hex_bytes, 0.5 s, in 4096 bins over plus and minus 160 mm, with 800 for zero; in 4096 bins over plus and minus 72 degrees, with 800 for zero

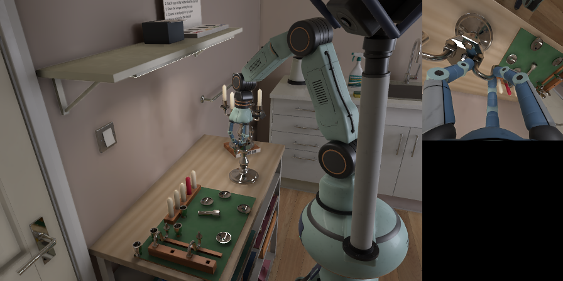R 94 565 1158, -9 99 -10, -46 -13 -88, 28, tips 0 -46 147, 9 4 147, -10 5 148. Base. Camera 775, -2 43 90, 100 4 0

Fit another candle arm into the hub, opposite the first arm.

800800800800800800AE88007927F788384382879383A82A800800800
